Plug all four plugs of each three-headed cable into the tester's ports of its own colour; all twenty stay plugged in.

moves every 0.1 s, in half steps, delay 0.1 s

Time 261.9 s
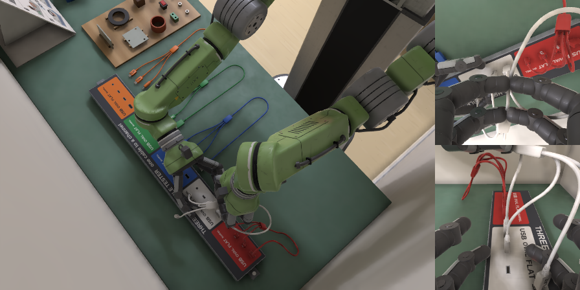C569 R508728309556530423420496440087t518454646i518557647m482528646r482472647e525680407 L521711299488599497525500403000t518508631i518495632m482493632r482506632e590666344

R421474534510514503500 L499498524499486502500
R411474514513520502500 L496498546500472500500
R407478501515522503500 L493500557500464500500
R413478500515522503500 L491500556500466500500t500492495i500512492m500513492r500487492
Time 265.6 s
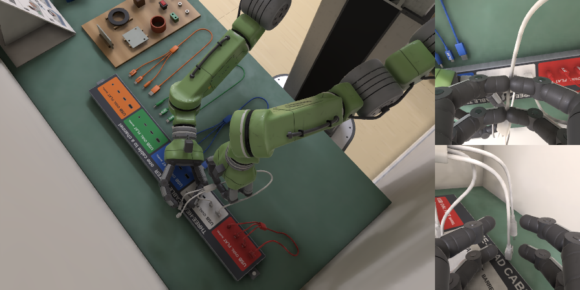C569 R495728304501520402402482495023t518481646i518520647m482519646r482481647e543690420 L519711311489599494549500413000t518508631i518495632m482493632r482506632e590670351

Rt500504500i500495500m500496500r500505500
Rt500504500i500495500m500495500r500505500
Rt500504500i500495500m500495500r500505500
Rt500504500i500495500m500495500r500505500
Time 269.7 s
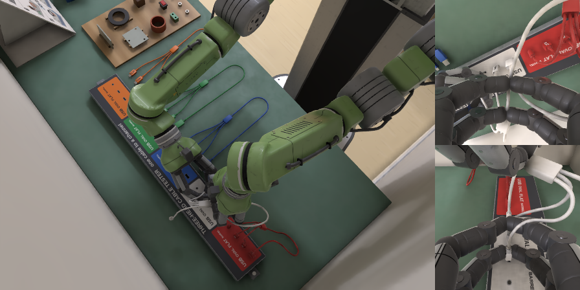C569 R509727309556548433424499436000t518495643i518504643m482509646r482493645e526676404 L517712300488599497520500402000t518508631i518495632m482493632r482506632e587666344

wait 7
R502502501498498503500
R503504500495498504500
hold
hold
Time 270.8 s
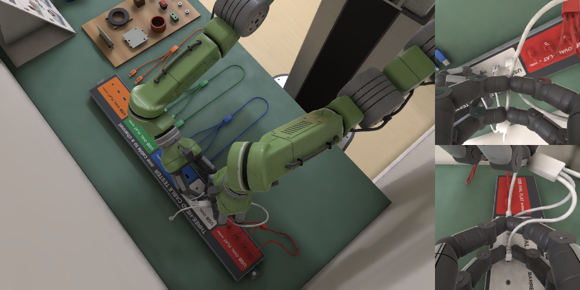C569 R509728309556548432424496435000t518495643i518504643m482509646r482493645e526677404 L517712300488599497520500402000t518508631i518495632m482493632r482506632e587666344

R502498501499500502500
hold
R503498502
hold
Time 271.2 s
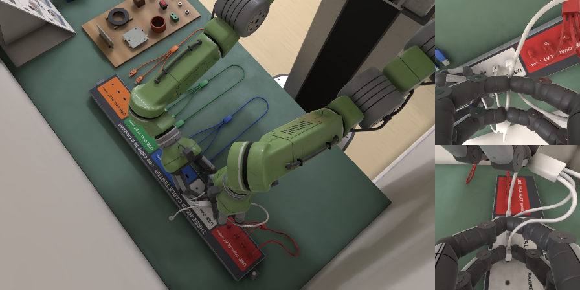C569 R509728309556548432424496435000t518495643i518504643m482509646r482493645e526677405 L517712300488599497520500402000t518508631i518495632m482493632r482506632e587666344

hold
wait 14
R502500501
R502502501
R503504502
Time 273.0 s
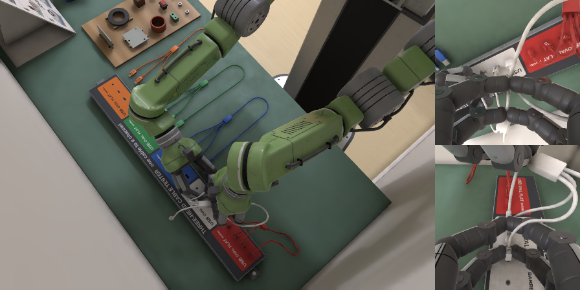C569 R509728309556548432424496435000t518495643i518504643m482509646r482493645e526677405 L517712300488599497520500402000t518508631i518495632m482493632r482506632e587666344

R503506502
R504506501
R504508501
hold
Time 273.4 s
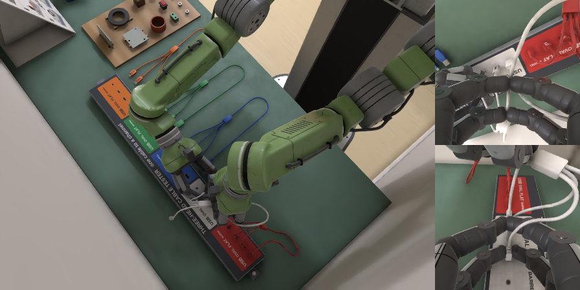C569 R509728309555548432424495435000t518495643i518504643m482509646r482493645e526677405 L517712300488599497520500402000t518508631i518495632m482493632r482506632e587666344

R503506502
hold
hold
hold
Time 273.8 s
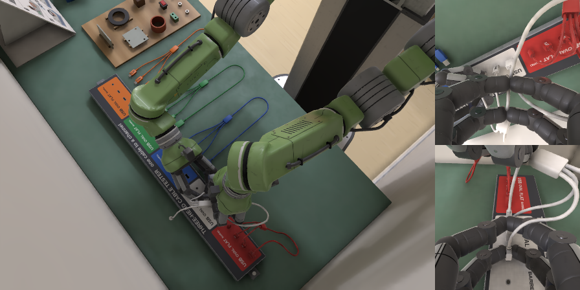C569 R509728309555548432424495435000t518495643i518504643m482509646r482493645e526677405 L517712300488599497520500402000t518508631i518495632m482493632r482506632e587666344

R503508502
R503512502
R505516504
R506518502
R506520502m500447446
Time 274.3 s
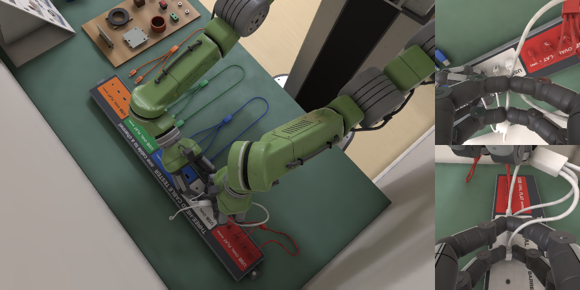C569 R509729309555547432424495435000t518495643i518504643m482509646r482493645e526677404 L517712300488599497520500402000t518508631i518495632m482493632r482506632e587666344

R506520502
hold
Rt500535472i500454454m500448450r500550451
Rt500530477i500458463m500452459r500546460
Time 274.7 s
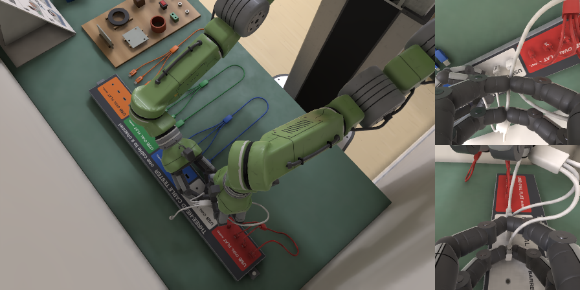C569 R509730309555548432424495435000t518495643i518504643m482509646r482493645e526677404 L517712300488599497520500402000t518508631i518495632m482493632r482506632e587666344

R505514504t500525483i500464472m500457468r500541469
Rt500519487i500471479m500464476r500535477
Rt500513492i500479487m500471484r500528485
Rt500506496i500488493m500479490r500519491
Rt500513492i500480487m500472484r500527485
Rt500529479i500462467m500454462r500545463
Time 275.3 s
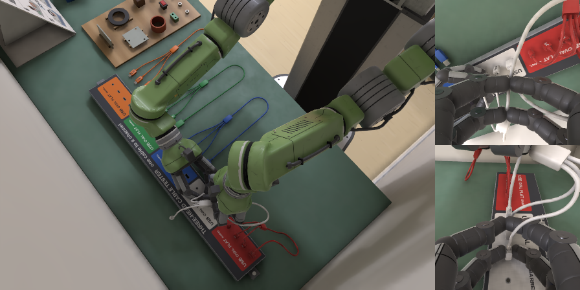C569 R509730309555548431424495435000t518493643i518503643m482509646r482492646e526677404 L517712300488599497520500402000t518508631i518495632m482493632r482506632e587666344

Rt500537468i500454450m500446444r500553445
Rt500537469i500454451m500447445r500552446
Rt500537470
Ri500453452m500447446r500552447
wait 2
R503508502t501535471i500454453m500448448r500551449
R503502502t501531477i500459462m500451457r500547458
R503500502t500525482i500464471m500456466r500542467
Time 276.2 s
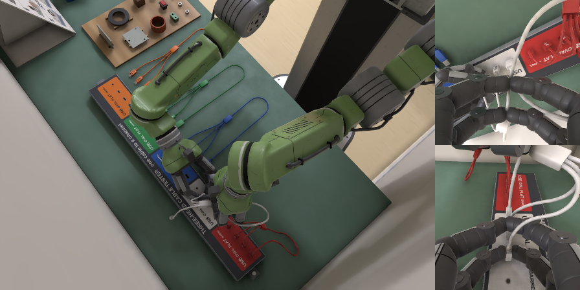C569 R509730309555548432424495435000t518495642i518503643m482509646r482493645e526677404 L517712300488599497520500402000t518508631i518495632m482493632r482506632e587666344

Rt500520487i500471479m500462474r500536475
Rt500528479i500461466m500453461r500545462
Rt500536470i500454451m500447445r500552447
hold
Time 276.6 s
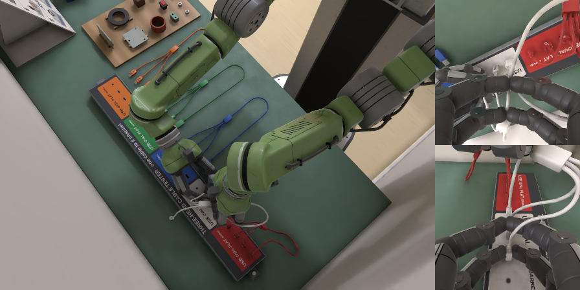C569 R509730309555548432424495435000t518495643i518503643m482509646r482493645e526677404 L517712300488599497520500402000t518508631i518495632m482493632r482506632e587666344

Rt500506496i500481488m500472482r500526483
Rt500467505i500521505m500511498r500489498
Rt500463505i500527508
Rt500464503m500511498r500489498
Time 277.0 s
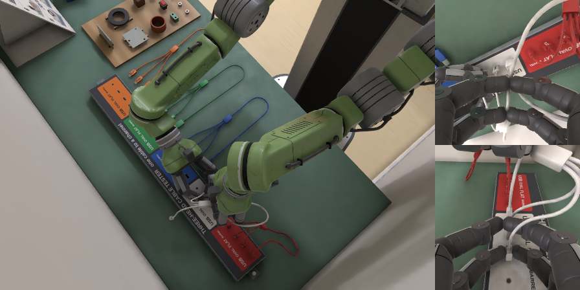C569 R509730309556548432424496435027t518472647i518514646m482514644r482489643e526677404 L517712300488599497520500402000t518508631i518495632m482493632r482506632e587666344

Ri500526504m500516500r500484501
Rt500493499i500521500m500512502r500486503
Ri500520498m500507503r500491504
Ri500519497
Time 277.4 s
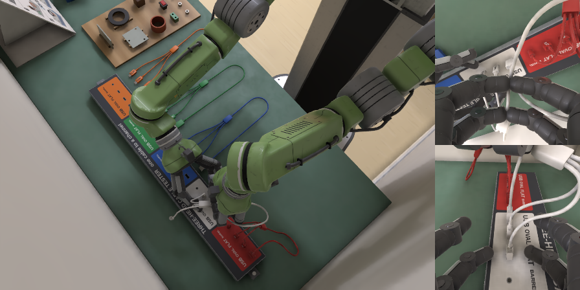C569 R509730309556548432424496435073t518454647i518543650m482529645r482473645e526677404 L517712300488599497520500402000t518508631i518495632m482493632r482506632e587666344

Ri500515496
hold
Rm500499500
Ri500502500
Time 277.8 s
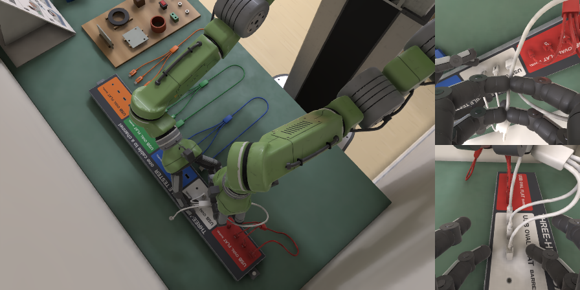C569 R509730309556548432424496435088t518454647i518557646m482528646r482472647e526677404 L517712300488599497520500402000t518508631i518495632m482493632r482506632e587666344

hold
R492498511
R475496534
R458490551500502500500 L502498507500504500500
R447486555500506497500 L504498518500512500500
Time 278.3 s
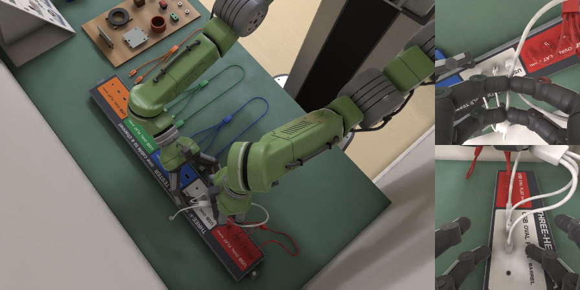C569 R505730313555548432424496435088t518454647i518558647m482528646r482472647e525677407 L517712300488599498520500402000t518508631i518495632m482493632r482506632e587666344

R442482549500512497500 L505498526500520500500
R444480536498516496500 L507498528500522500500
R447478525498518496500 L505498526500520500500
R449478519498520493500 L505500526500520500500
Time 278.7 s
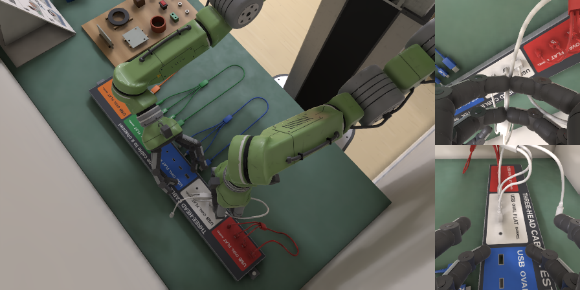C569 R493726322550546427419497442088t518454647i518558647m482528646r482472647e522677412 L518712305488599499507500400000t518508631i518495632m482493632r482506632e589667347

R449478519498522493500 L505500526500520500500
R450480520498522496500 L505502526500520500500
R461484516500516497500 L503500522502516501500
R481490509498508499500 L503500512502510501500
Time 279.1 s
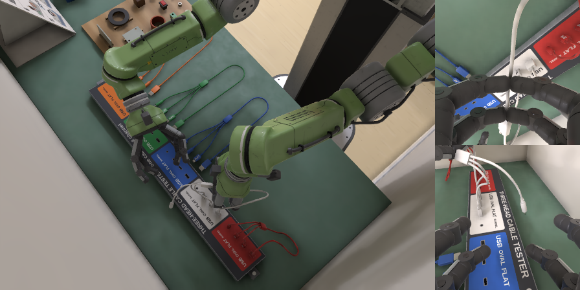C569 R482722325540543419411500455088t518454647i518558647m482528646r482472647e521676415 L518712310488599501493500400000t518508631i518495632m482493632r482506632e590668349

L503498502
L503498500500500500500
hold
hold
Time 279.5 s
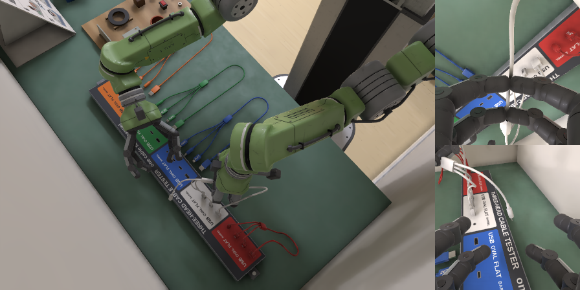C569 R480722326539542418410500457088t518454647i518558647m482528646r482472647e521676415 L518713311488599501490500400000t518508631i518495632m482493632r482506632e590668349

hold
L504498501
hold
hold
